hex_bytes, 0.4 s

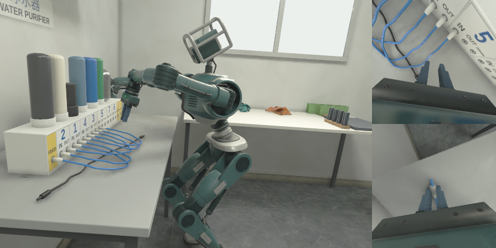R -513 350 1667, 1 100 1, 99 -1 -13, 12. L -281 268 1148, -24 96 -11, -51 -3 86, 23. Base. Camera 363, 2 23 97, 100 -7 0

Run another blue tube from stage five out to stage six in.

8759236868147F7AEFFFD82078A80882D80375BCA1800800800
